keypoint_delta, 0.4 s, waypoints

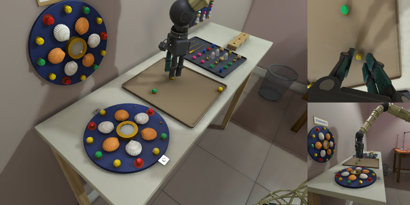R 110 471 705, -1 100 -1, -34 0 94, 33. Base. Camera 523, 4 69 73, 100 -6 0

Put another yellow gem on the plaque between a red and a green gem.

R500501501501501500501501500 B500500500
